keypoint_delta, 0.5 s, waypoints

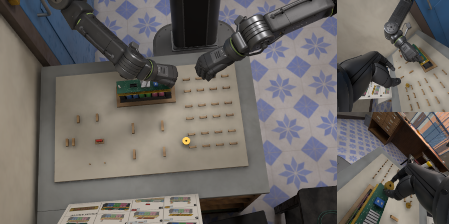R -71 1233 530, 0 100 3, 100 0 8, 11, tips 13 22 104, 13 54 105, 6 38 53, -9 35 47, -18 35 43. L 48 1081 482, -12 98 -13, 96 15 23, 13, tips 12 -21 105, 13 -57 105, 6 -37 62, -8 -34 55, -18 -32 50. Base. Camera 1364, -5 95 32, 100 6 0

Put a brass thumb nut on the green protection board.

R494504500516501499493500498t501508498i501491497m500500501r500500500l500500500 L500500500496499499505501501t500500500i500500500m500500500r500500499l500500500 B500500500
